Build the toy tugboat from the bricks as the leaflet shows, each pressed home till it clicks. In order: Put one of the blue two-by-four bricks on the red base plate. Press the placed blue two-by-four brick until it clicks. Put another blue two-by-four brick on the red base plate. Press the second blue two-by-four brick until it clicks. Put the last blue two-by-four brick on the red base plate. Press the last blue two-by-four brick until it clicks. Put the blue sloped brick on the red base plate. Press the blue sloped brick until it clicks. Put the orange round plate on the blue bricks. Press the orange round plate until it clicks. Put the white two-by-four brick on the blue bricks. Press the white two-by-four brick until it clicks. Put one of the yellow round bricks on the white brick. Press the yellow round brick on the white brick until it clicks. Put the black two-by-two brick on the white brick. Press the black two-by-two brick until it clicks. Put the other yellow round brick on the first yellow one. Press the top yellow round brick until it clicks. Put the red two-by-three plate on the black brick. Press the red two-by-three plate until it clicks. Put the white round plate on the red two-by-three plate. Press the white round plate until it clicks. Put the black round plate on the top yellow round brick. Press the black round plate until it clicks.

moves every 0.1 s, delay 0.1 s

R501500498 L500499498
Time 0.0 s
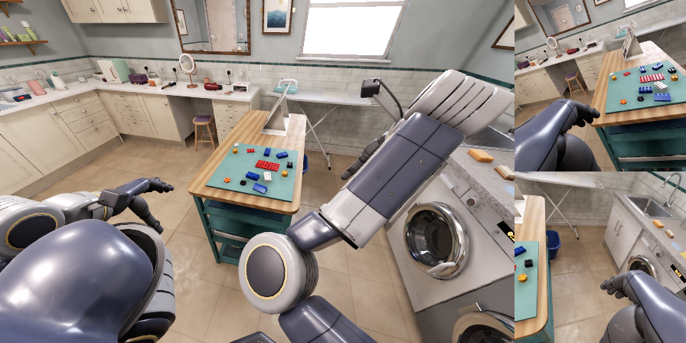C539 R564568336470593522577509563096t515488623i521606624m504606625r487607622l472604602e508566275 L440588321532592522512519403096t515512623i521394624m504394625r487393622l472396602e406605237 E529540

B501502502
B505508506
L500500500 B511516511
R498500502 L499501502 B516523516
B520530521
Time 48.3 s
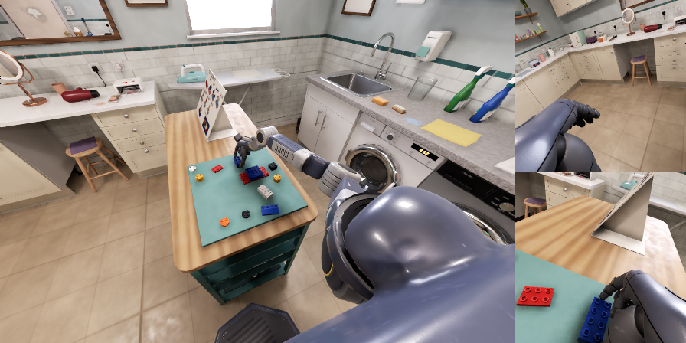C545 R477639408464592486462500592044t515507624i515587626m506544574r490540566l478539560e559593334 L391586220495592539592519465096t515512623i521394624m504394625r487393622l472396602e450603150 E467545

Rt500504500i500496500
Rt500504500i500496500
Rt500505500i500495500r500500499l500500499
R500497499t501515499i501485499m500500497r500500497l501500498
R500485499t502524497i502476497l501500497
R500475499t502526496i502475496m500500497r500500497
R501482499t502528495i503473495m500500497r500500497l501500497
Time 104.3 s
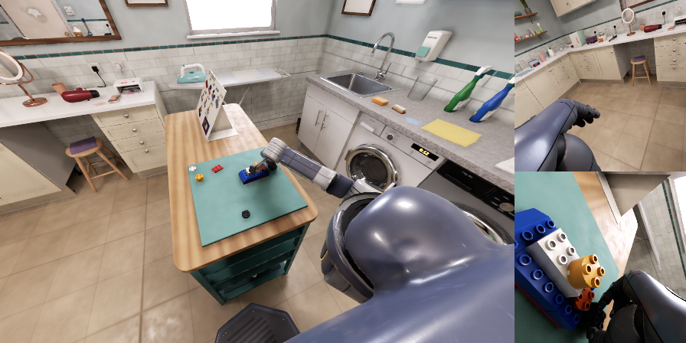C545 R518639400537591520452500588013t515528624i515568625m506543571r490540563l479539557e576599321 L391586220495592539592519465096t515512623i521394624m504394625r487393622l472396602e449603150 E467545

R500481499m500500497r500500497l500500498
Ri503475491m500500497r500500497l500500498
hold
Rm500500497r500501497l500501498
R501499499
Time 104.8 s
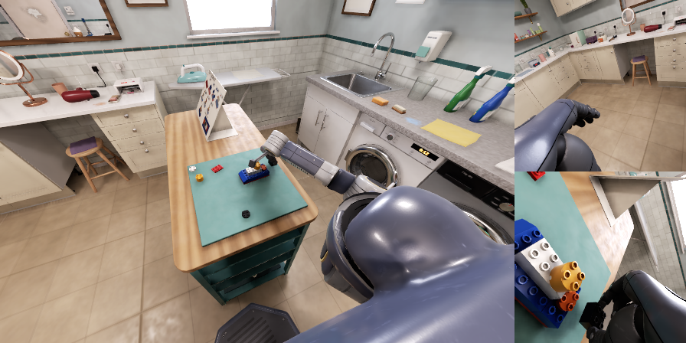C545 R518632400537591520452500588013t515528624i515568625m506544567r491540559l479540553e576596323 L391586220495592539592519466096t515512623i521394624m504394625r487393622l472396602e449603150 E467545

hold
R501499499m500501498r499501499l500501499
R501499499
hold
R501499499r500502499
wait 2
R495488496e499492506
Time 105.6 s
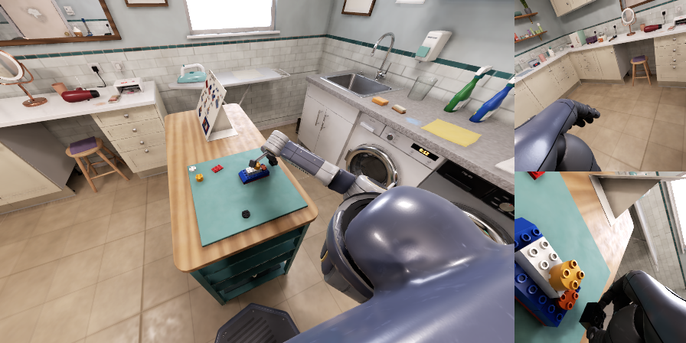C545 R518632400537591520452500588014t515528624i515568625m506545563r490543556l478542551e576596323 L391586220495592539592519465096t515512623i521394624m504394625r487393622l472396602e449603150 E467545

R489476493e497487511
R479470488500501499500e490486515
R471468482e482486519
R463471478500502500500e476487520
R460479477500502500500e471489520
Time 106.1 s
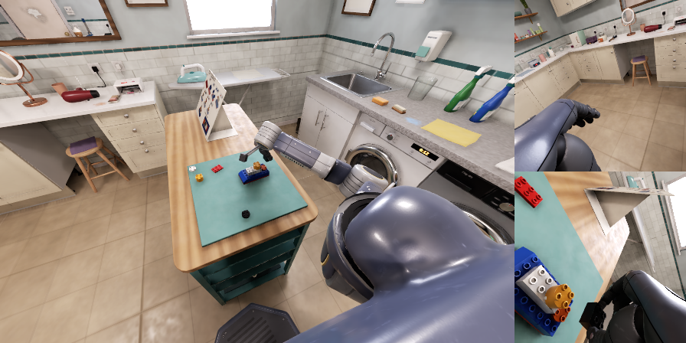C545 R509620395538590520453500588014t515528624i515568625m506545563r490543556l478541551e572590329 L391586220495592539592519466096t515512623i521394624m504394625r487393622l472396602e449603150 E467545

R462496478500502499500e470496515
R467512480e473505508
R480520487500501500500e484510501
R493521495e494510497
R499516498e499507497
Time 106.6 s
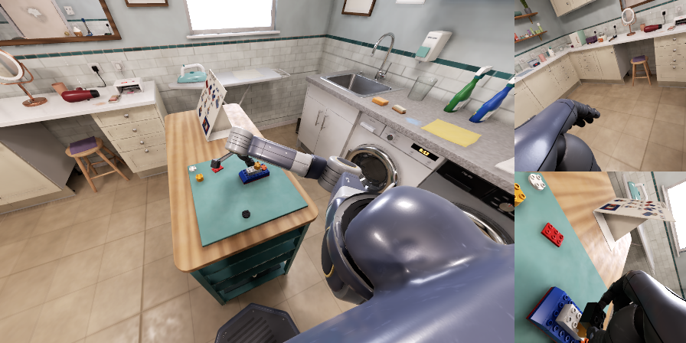C545 R491621384539590519456500590014t515528624i515568625m506545563r490543556l478541551e558591335 L391586220495592539592519465096t515512623i521394624m504394625r487393622l472396602e450603150 E467545

R501509499
R501504500
hold
hold
hold
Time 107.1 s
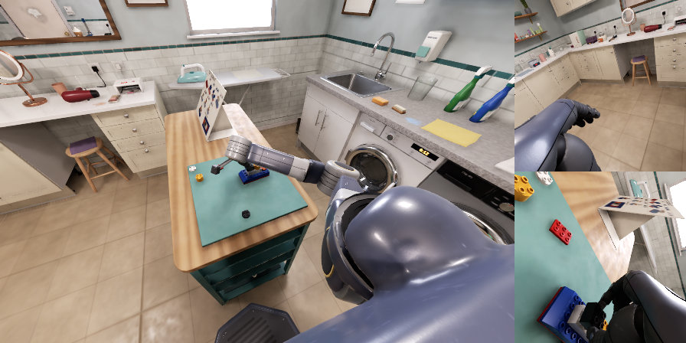C545 R491625385539590519456500590014t515528624i515568625m506545563r490543556l478541551e558592334 L391586220495592539592519466096t515512623i521394624m504394625r487393622l472396602e450603150 E467545

R503500500501501500500
R505501501
R504503500
R502505500
hold
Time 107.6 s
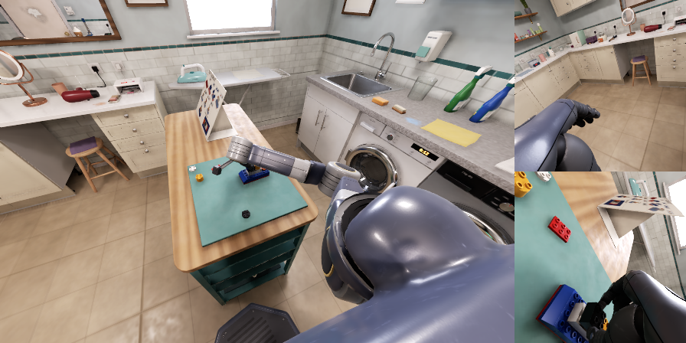C545 R492626385539590519457499590014t515528624i515568625m506545563r490543556l478541551e559593334 L391586220495592539592519466096t515512623i521394624m504394625r487393622l472396602e450603150 E467545

R500501499
hold
hold
R501499499t502519494i503481494
Rt501506499i501493499
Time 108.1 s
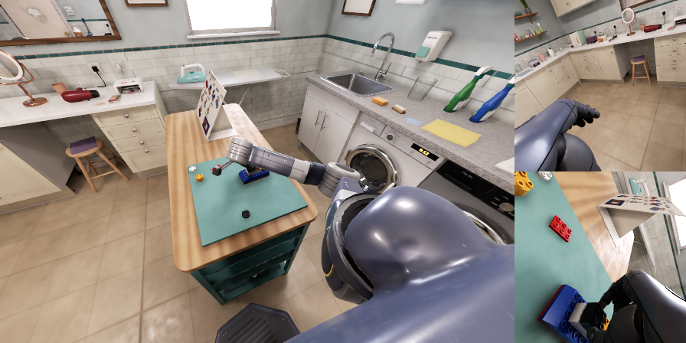C545 R492627385539590519457499590014t514528624i515568625m506545563r490543556l478541551e559593334 L391586220495592539592519466096t515512623i521394624m504394625r487393622l472396602e450603150 E467545

R501498499t500499500i500501500
R500496499501500500500t500498500i500502500
R500489499t500497500i500503500
R500482499t500496500i500504500
R501487499i500503500
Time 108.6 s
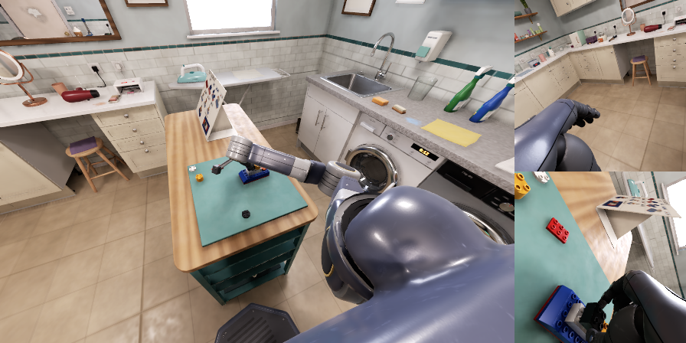C545 R492624385539590520457499590019t514525624i514572625m506545563r490543556l478541551e559592334 L391586220495592539592519465096t515512623i521394624m504394625r487393622l472396602e450603150 E467545

Rt500496500i500501500m500499505r500499502l500499503
R501499500t501498500m500500506r500498506
Rm500500506r500498504l501497504
Rm500500506r500497504l501499504
Rm500499505r500498504l500500503
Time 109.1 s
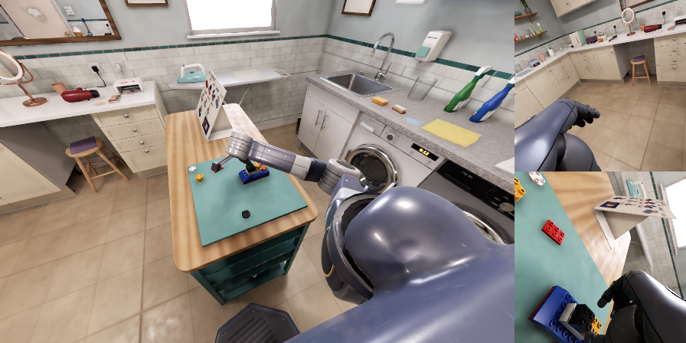C545 R492621385539590520457499590023t515521624i514573625m506544569r490541561l479539555e559591335 L391586220495592539592519466096t515512623i521394624m504394625r487393622l472396602e450603150 E467545

R500500499m500500502l500500503
Rm500500502
Rr500500502
Rr500501501l501500501
Rr500501501
Rr500501501l500500501
Rt500509500i500492500
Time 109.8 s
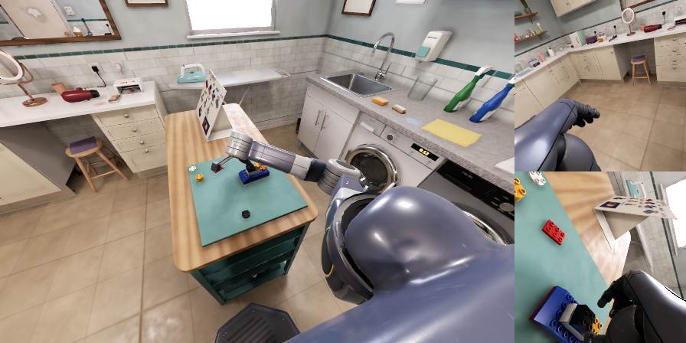C545 R492622385539590520457499590023t515521624i515573625m507543574r490540565l479539559e559591335 L391586220495592539592519466096t515512623i521394624m504394625r487393622l472396602e450603150 E467545

R501500499501499500500t500512500i501488500
R501500499501498501500t500512500i501488500
R501500499501498501500t500503499i500496499
R502500499t501513496i502487496m500500498r500500498l501500498
R502501500501498500500t500502500i500497500m499500500r499500500l501500500
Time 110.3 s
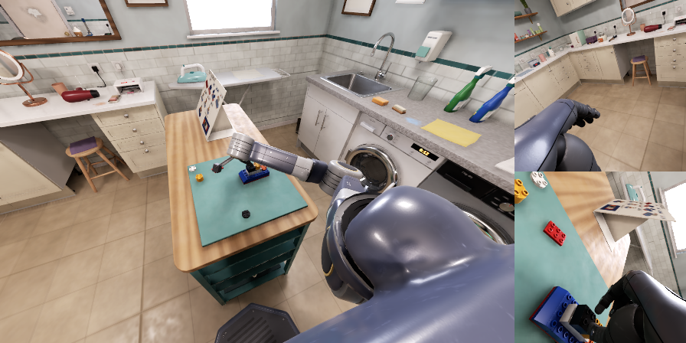C545 R492622385538590522455497589005t515533624i515561625m507543574r490540566l478539560e560592334 L391586220495592539592519465096t515512623i521394624m504394625r487393622l472396602e450603150 E467545

R501501500502498501500t501511497i502489497m500500499r500500499l500500499
R501500499502498501500t502518492i503483492m500500497r500500497l500500498
Rt500499500i500501500m500500501r500500501l500500501
R501500499501498501500t500499501i500501501m500500497r500501498l500501498
R501502499t499494503i499506503m500500503r500500502l500500502
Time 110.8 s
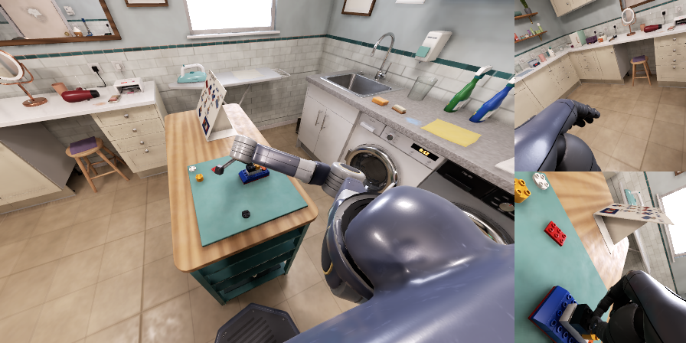C545 R492622385536590525452495587000t516540622i517553623m506543572r490540564l479539558e562593333 L391586220495592539592519466096t515512623i521394624m504394625r487393622l472396602e450603150 E467545

R501504499t500501500i500501500m500500501l500500501e502499500
R501504500500501500500t502514495i502488495m500500499r500500499l501500500
R500502501500503500500t500498501i499502501m500500501r500500501l501500501
R499501501500505500500t501500500i500502501m500500501
R499502502500505500500t502508498i501496499m500500499r500500499l500500499
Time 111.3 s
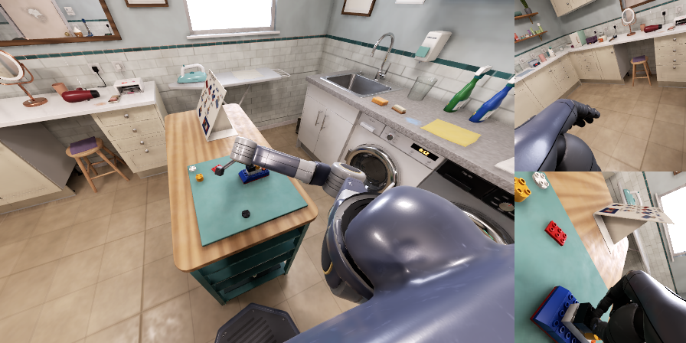C545 R492623386536590525453494588000t514539623i517553624m506543573r490540565l479539559e562593333 L391586220495592539592519466096t515512623i521394624m504394625r487393622l472396602e449603151 E467545

Rt502514495i502489495m500500497r500500497l500500497
R500501500500501500500t502512496i501491497
Rt502507498i500496499m500500497r500500497l501501497
Rt502495501i499506502m500500502r500500502l500500502
Ri499506502r500501503l500500502
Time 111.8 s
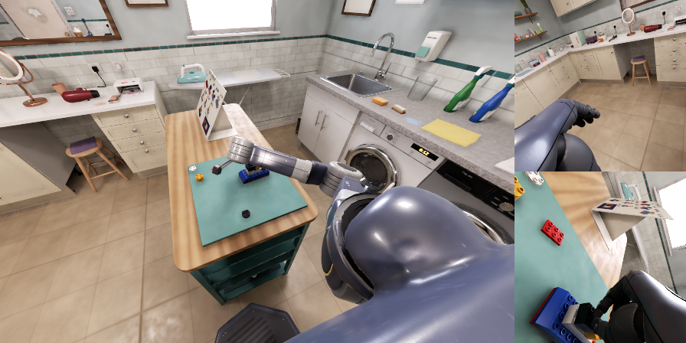C545 R492623386537590524457494590000t513540623i517552624m506543570r490540562l479540556e560593334 L391586220495592539592519466096t515512623i521394624m504394625r487393622l472396602e449603150 E467545

Rm500500502
Rt501497501i499504501m500500502r500500502l500500502
R501500500t501498501
Rt501498501i499503501
R501500499
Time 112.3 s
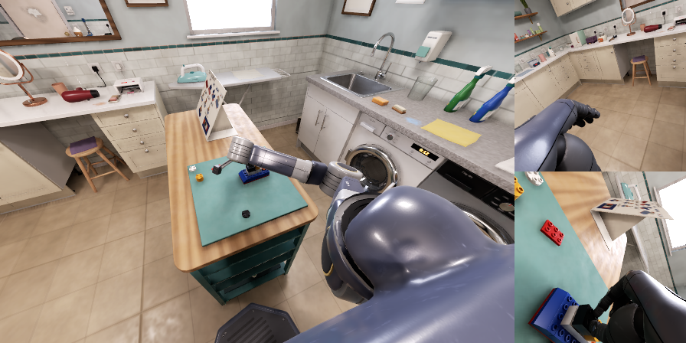C545 R492623386537590524457494590000t514536624i516557625m506543574r490540566l479539560e560592334 L391586220495592539592519466096t515512623i521394624m504394625r487393622l472396602e449603150 E467545

R501503498502499501500t502499501i500500501
R502507498503498501500i500499500
R501510498i500498499
R501512499
R501512500
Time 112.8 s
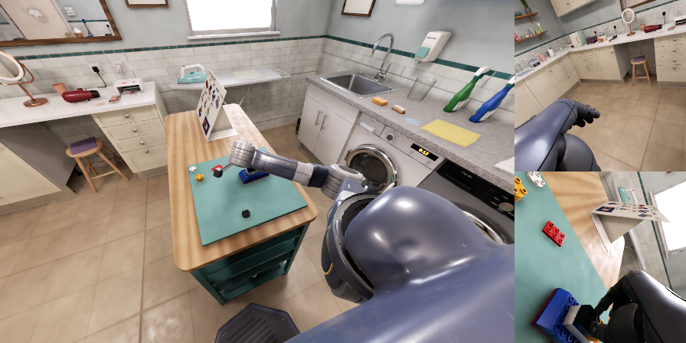C545 R491624386536589528455490589001t513536625i515560626m506543574r490540566l479539560e561594334 L391586220495592539592519466096t515512623i521394624m504394625r487393622l472396602e449603151 E467545

R502509501t505500501i501496499
R502500502497500500500
R502492502496500499500i501494498
R501491501t505499500
Rt501500500i500499500
